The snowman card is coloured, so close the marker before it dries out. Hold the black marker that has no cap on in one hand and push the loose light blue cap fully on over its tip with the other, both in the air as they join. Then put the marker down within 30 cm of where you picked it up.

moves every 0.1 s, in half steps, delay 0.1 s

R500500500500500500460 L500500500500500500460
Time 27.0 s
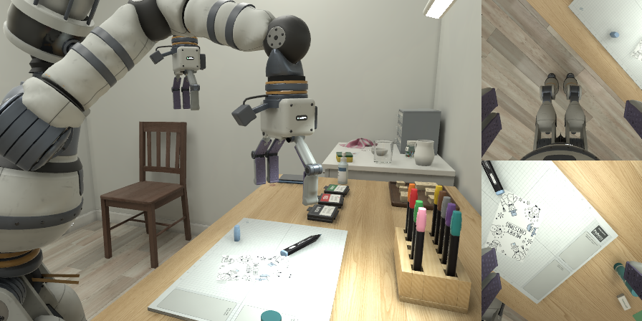C512 R518540377500600500540500408120e461465409 L466510461500600500540500409120e417464506

R503504511501498499460 L506512494501506496460
R507510527503494497460 L511530486500512489460
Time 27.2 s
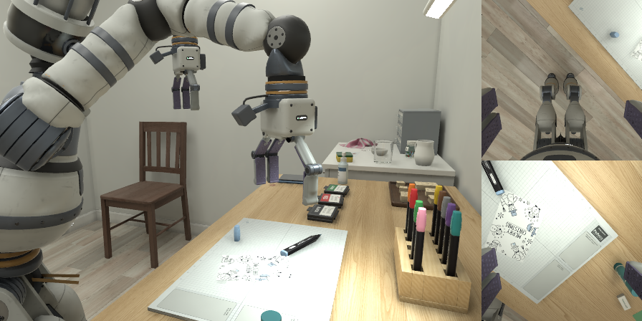C512 R518540377500600500540500408120e461465409 L466510461500600500540500408120e417464506

R511516547503490494500 L518552476500520483500
R515522562503488494500 L522566469500526477460
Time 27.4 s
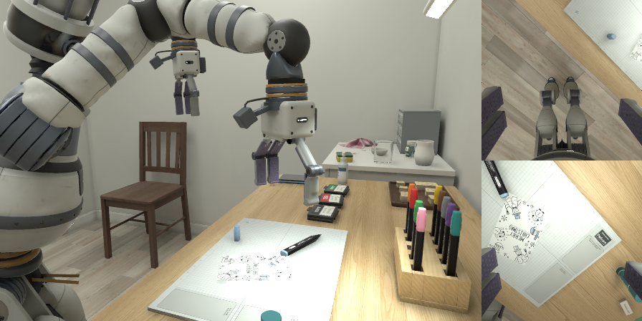C512 R519541380501600501543500410117e461465409 L468513459505600500535499407102e418464506

R517526569504486493460 L528576463500530475460e514518508
R519530572506486494460 L531580463501530473464e518522507
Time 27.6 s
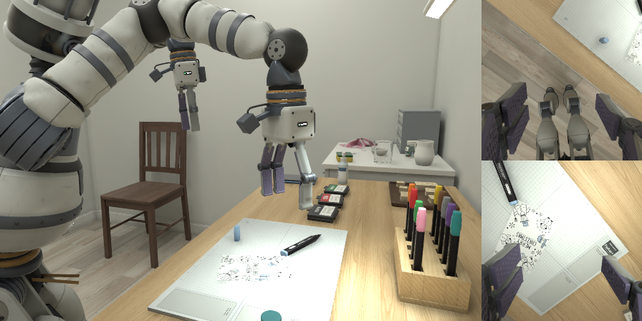C512 R520544386503600502546500411079e460466412 L470520456512599500526497404069e418465506

R518530570507486493460 L531582463500530475500e521524504
R518532570507486493460 L531582463500530475500e523524500
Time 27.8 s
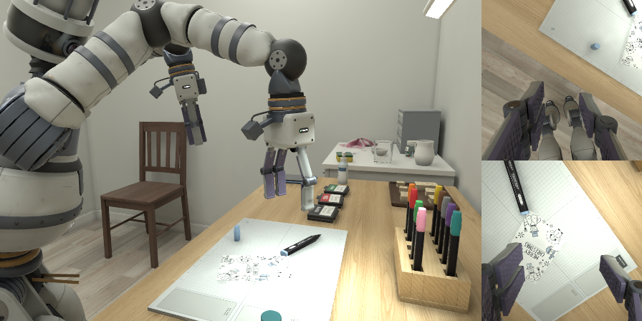C512 R522547393505600504551501414076e460467414 L473528452521598499516495401035e420467507

R517534569506486491463e500506508 L531580463498530473500e523524497
R518536568506486491500e503500494 L531580463500530472500e525524494
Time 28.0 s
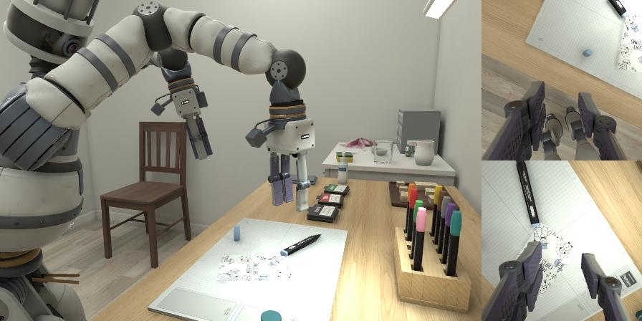C512 R524550400507600506555501416031e460469416 L476536448528596496506495400036e423470506

R518540568506486491500e507502493 L531580463500530472500e527528490
R518542565506486491500e511508497 L531580466500530475500
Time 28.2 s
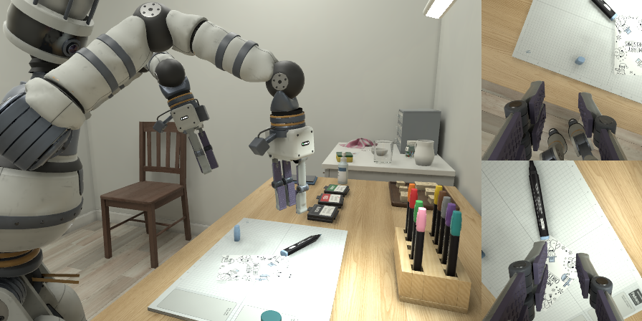C512 R525554407509599508559501419030e460469416 L479544445536593493495495400036e425472505

R518548559507486493500e517512494 L532582467500530475500
R518554553507486493500e523520494 L533582468498530473500
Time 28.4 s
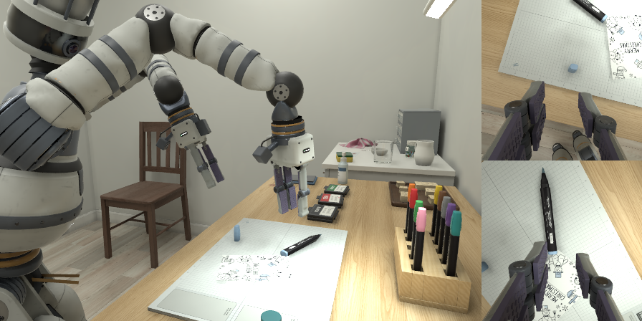C512 R527558413511599509562500422030e461470416 L482552442543590490485496401036e428475504

R515556542504488493500e523520494 L529576473500528475500
R510552527504488493500e520520497 L525562480500524477500
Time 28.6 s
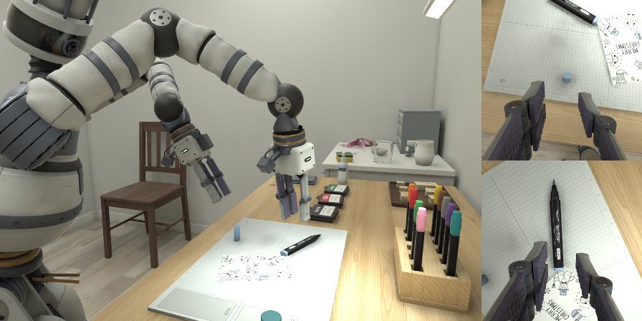C512 R529564418513598512566501425030e463472416 L486561438549586484475497403036e431479502

R509528514 L520534488500518483500
R500522503
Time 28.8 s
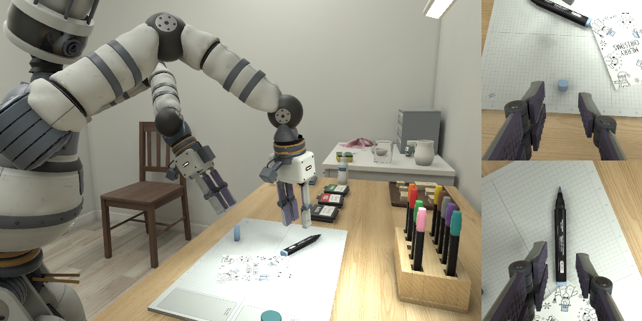C512 R530568421515598514569500427030e465474416 L488565437554582481467500406036e434483501

L503506500
hold
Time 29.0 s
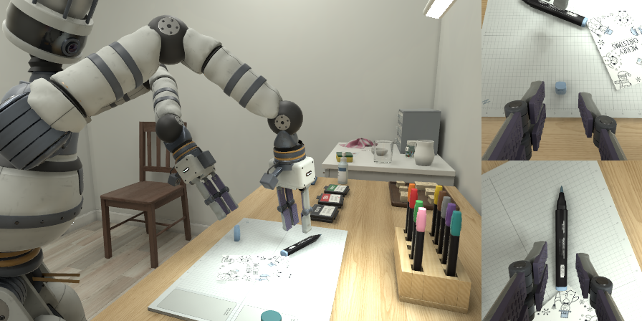C512 R530570421515598514569500428030e466475416 L489567436555581479465500406036e435485501

hold
R503518503500500500497 L511518497500502500496
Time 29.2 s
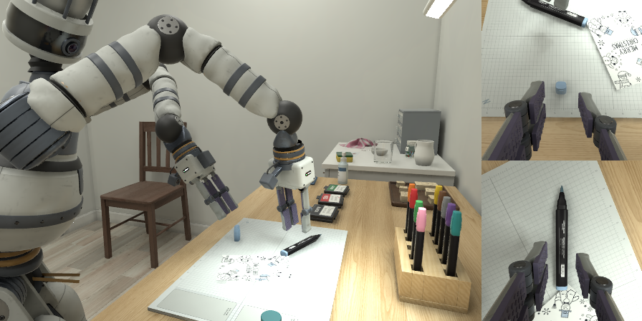C512 R530569421515598514569500428030e466475415 L488567436555581479465500406036e435485501

R504536504 L523534494
R504548504 L530546490500504500500
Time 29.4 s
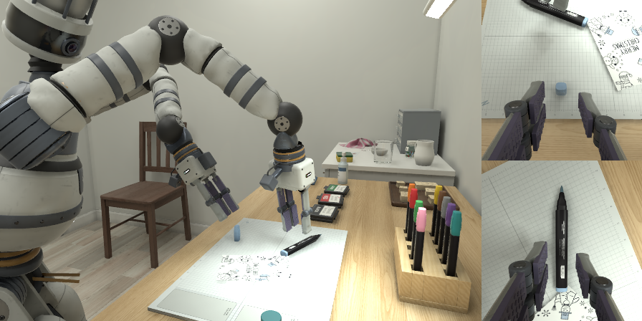C512 R530571421515598514569500428030e466476415 L490569436555581479464500407036e435486501

R506544503 L530542490
R503536503 L522536491
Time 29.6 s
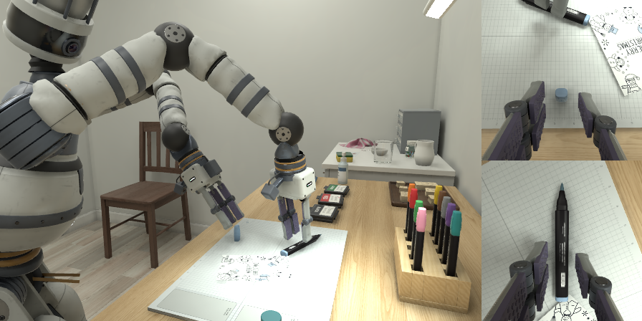C512 R531576421515598514569500428027e468478415 L493574435554581478463500407035e437489499

R501528501 L518526493499502499500
R501516501 L510514496
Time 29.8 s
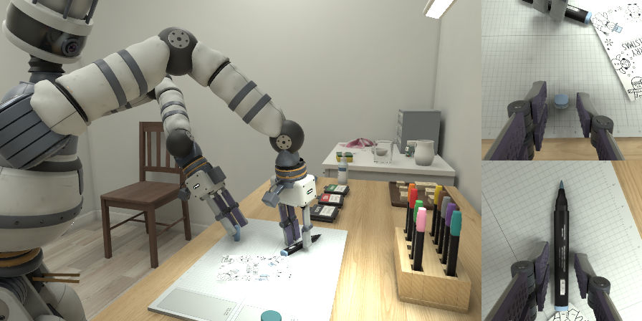C512 R531580422515598514569500428027e470481415 L495577434554581478463500407032e439492498

R500506500 L503506497500502500500
hold
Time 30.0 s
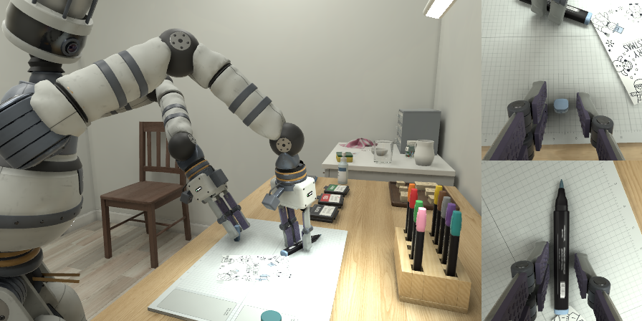C512 R531580422515598514569500428027e470481415 L495578434554581477462499407032e439494497

R500504500500500500473 L503500500501500499468
hold
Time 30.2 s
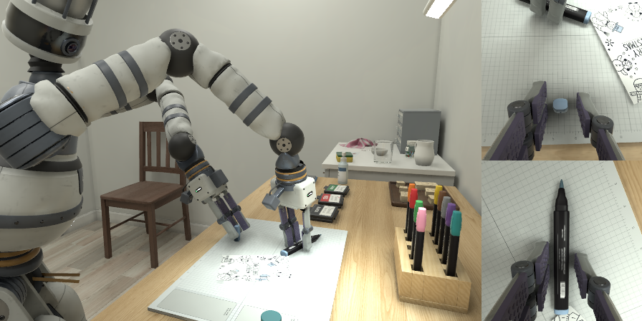C512 R531580422515598514569500428027e470482415 L496578433554581477462500408032e439494497

L500500500500500500500
hold
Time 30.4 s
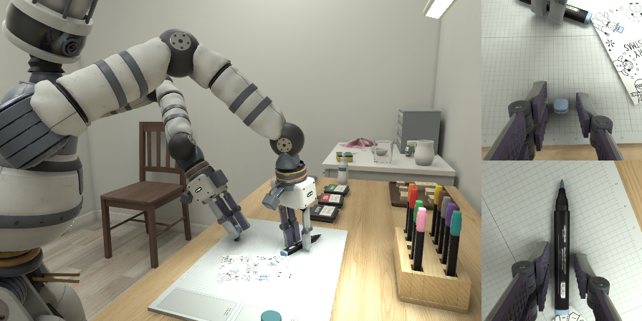C512 R531580422514598514569501428021e470482415 L496578434555581478462500408024e439494497

hold
hold
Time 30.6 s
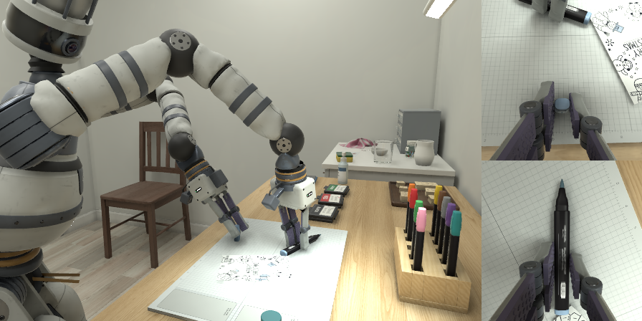C512 R531580422514598515569501428016e470482415 L495578433554581477462500408015e439494497

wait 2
R501498499 L500490503
R500494497500498497500 L499482504499498501500
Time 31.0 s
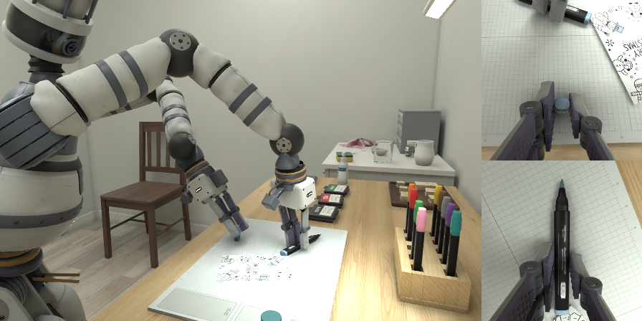C512 R531580422514598514569501428016e470482415 L496578434554581477462500408015e439494497

R500486497501490496500 L503474508486486506500
R497482497503482494500 L504472513470472513500
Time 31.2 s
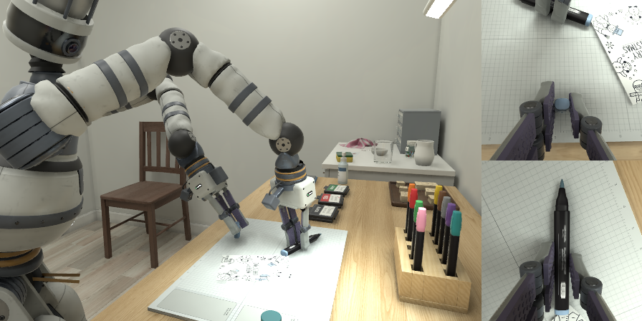C512 R531580422515598515570500429016e470481415 L495576434554581477463499407015e439493497

R499478496501472493500 L512472517456460519500
R496480496503468491500 L516476521451452525500
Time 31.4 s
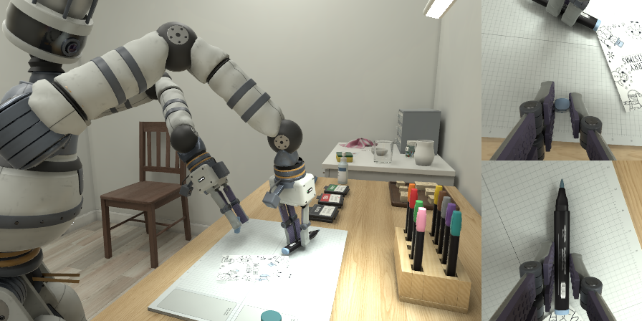C512 R531578421516597517575499434016e470479413 L496573436553581474474486404015e438492501

R497480494504464490500 L520480522448448528500
R494482494504464490500 L522482524448448530500e489532548
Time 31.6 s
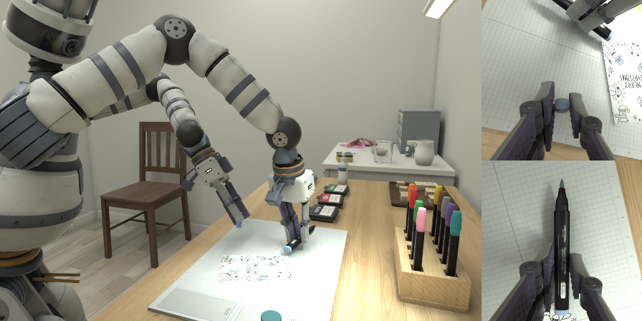C512 R530576421517597519582497443016e470476410 L498571438550581469492468405015e437494506

R493482493504466490500 L524488524450448532500e489538545
R491484492504466490500 L526490522450450532500e491540538
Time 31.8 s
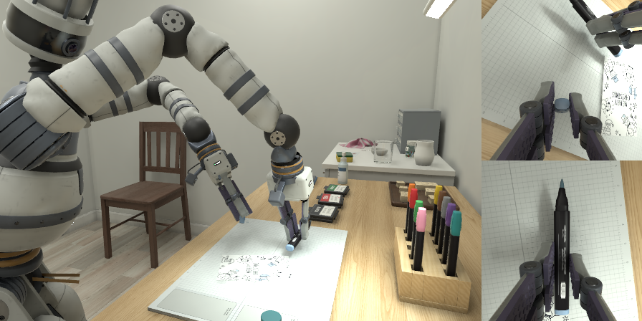C512 R530574420519596523588494453016e470473406 L500569440548580464513453413015e436497510

R491484489504464490500 L529488522451450533500e492538531
R490488487503464491500 L527490524452450537500e493538527
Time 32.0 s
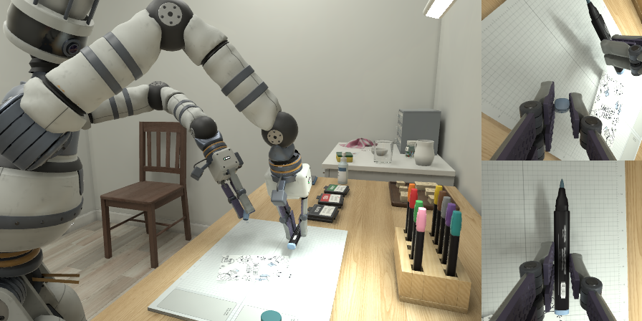C512 R529572419519595526593491464016e470471402 L503568442546579458533441426015e435500514

R490490487503466491500 L527494524453450540500e496538518
R487490487504466490500 L527494521454450542500e496536513
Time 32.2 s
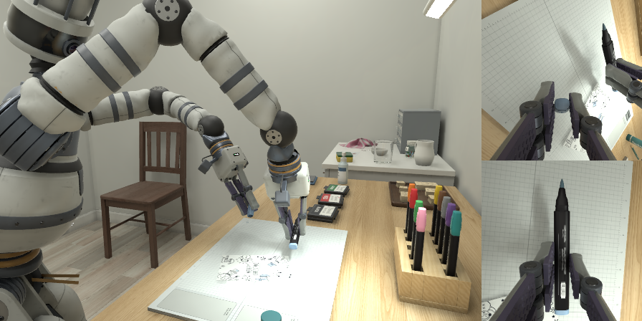C512 R528571418519594529596488475016e470469397 L505567444542578453553437443015e434504517

R487492487504464490500 L529494519455452543500e500538506
R486496486504464490500 L530498518457452544500e503540500
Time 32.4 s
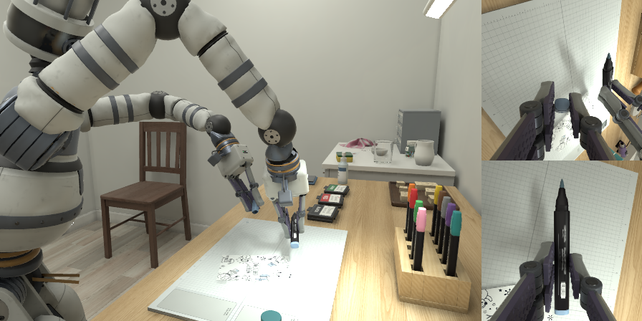C512 R527570417519593533598485486016e470468392 L508566446539576448570438463015e434508518

R484494490504464490500 L533498518458452546500e508536491
R483494495504466490500 L533498512460454547500e511532483
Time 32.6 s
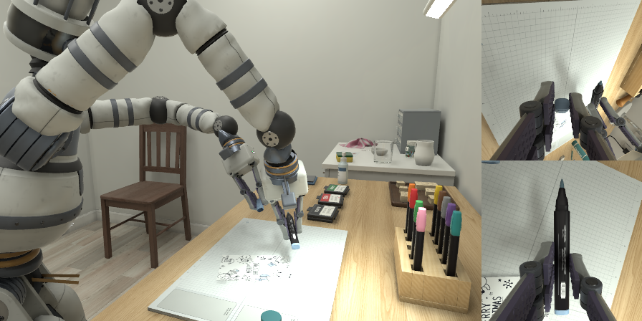C512 R525570416518592536598482498016e471467386 L511566448536574443583447484015e434512518

R484498502503470491500 L527502504465460544500e514526477
R490500507501474493500 L521502495472466537500e512520476
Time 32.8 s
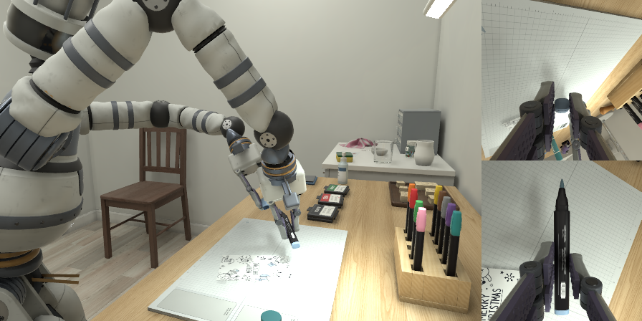C512 R524569415517591539597478509016e471467381 L514566449533572439592461504015e435515516

R497498506501484496500 L511502494485478521500
L504500496
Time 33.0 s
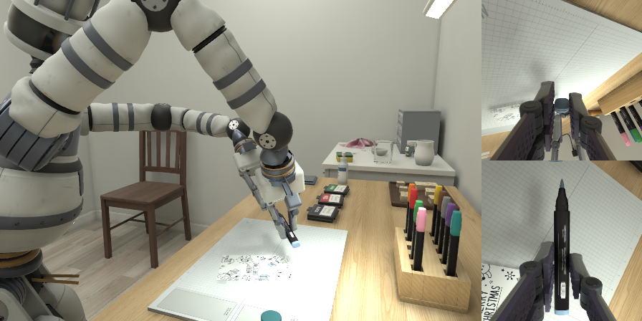C512 R523569416515590541596476517016e471467379 L516566449531570436595473516015e437517514

R500500500 L501502499499498501500
hold
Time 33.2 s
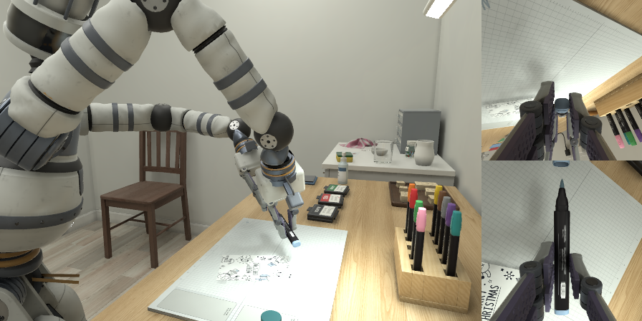C512 R523569416515590541595476519016e471467378 L516566448531570436595475519015e437517513

L500500500
R499500501
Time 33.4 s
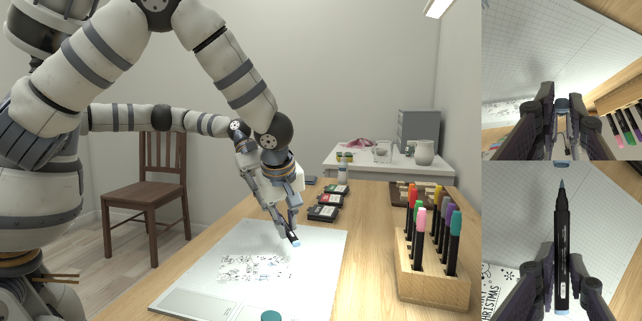C512 R523569416515590541595476518016e471467378 L516566448531570436595475519015e437518513

R496500507
R495498511501502499500
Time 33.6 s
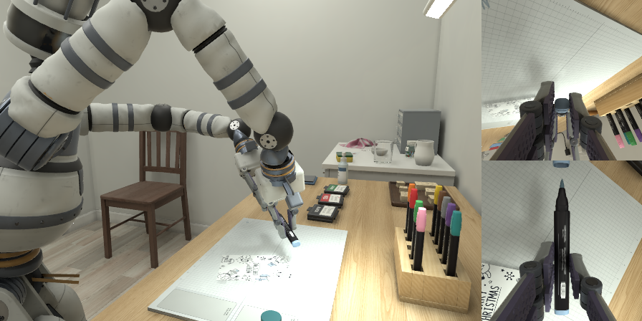C512 R523569416515590541595476518016e471467378 L516566448531570436595475519015e437518513

R496498513
R496496513
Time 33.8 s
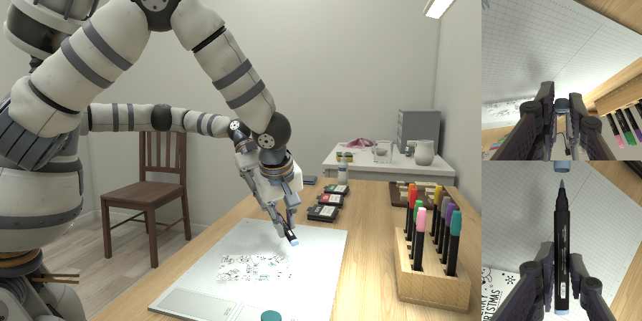C512 R522569418516590542595475517016e471467379 L516566448531570436595475519015e437518513

R496498516
R495496520e496496516
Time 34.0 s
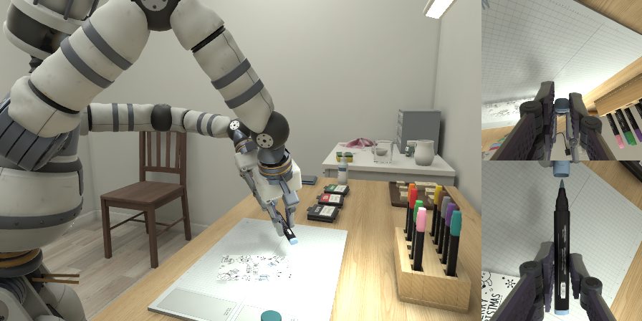C512 R522569419516589542595475517016e471467379 L516566448531570436595475519015e437518513

R495496520e496496518
R495496520e496496516
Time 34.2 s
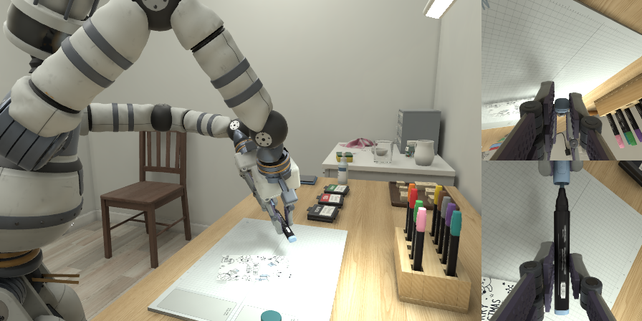C512 R521568421516589542595475517016e470466381 L516566448531570436595475519015e437518513

R496496518e496496513
R496498516e497498511
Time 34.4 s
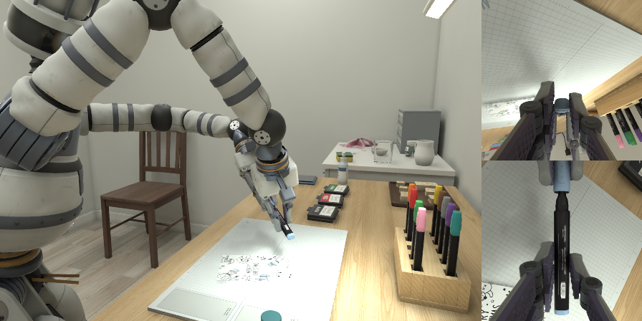C512 R521568423516589542595475517016e470466382 L516566448531570436595475519015e437518513

Re499500504
hold
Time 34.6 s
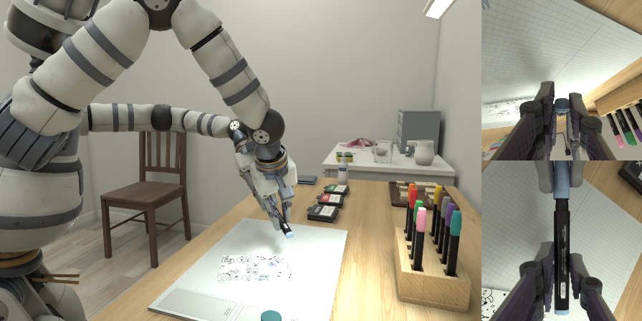C512 R521568424516589542595475517016e470466384 L516566448531570436595475519015e437518513

hold
hold
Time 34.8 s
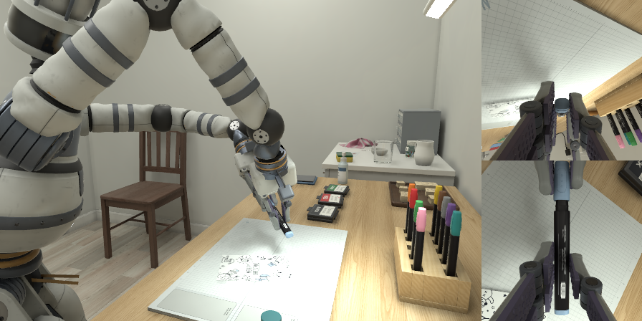C512 R521568424516589542595475517016e470466384 L516566448531570436595475519015e437518513

R497498509
R496498518
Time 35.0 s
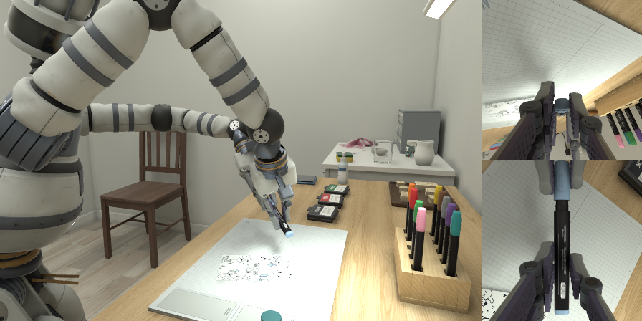C512 R521567424516589542595475517016e469466383 L516566448531570436595475519015e437518513

R495496526
R495496526
